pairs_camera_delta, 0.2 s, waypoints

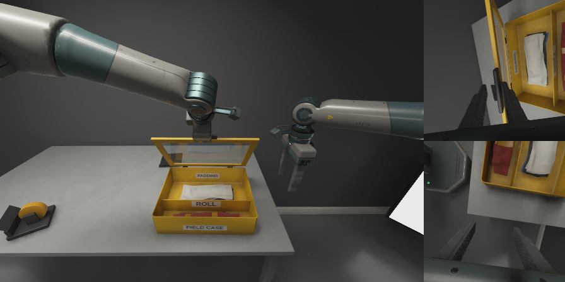R 273 141 595, 0 88 48, 0 -48 88, 78. L -24 -24 591, 1 29 96, -1 96 -29, 31. Base. Head 0 29. Camera 1503, 0 -88 -48

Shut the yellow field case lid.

R: position x=+0 y=+0 z=+0 | L: position x=-1 y=+37 z=-19 rotation rx=+1.4 ry=+0.0 rz=+0.1 grip=-1 | base forward=+0 left=+0 turn_left=+0.0 | head pan=+0.0 tilt=+0.1
